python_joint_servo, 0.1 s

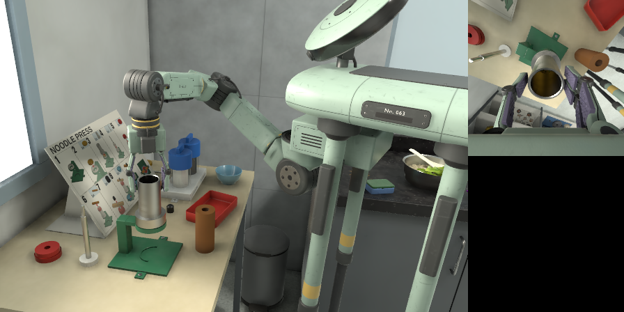R joints 11 117 -70 106 -58 100 141, 493 323 221, 0 0 -100, -61 -79 0, 66. Torso joints 618. Base. Camera -143 907 644, 51 -77 -37, -82 -56 4
arm.servo_j([0.186, 2.044, -1.227, 1.852, -1.015, 1.737, 2.458])
arm.gripper.move(0.066)
torso.move(0.618)
base.move(0.000, 0.000, 0.000)

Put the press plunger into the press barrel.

arm.servo_j([0.176, 2.080, -1.172, 1.781, -1.006, 1.776, 2.376])
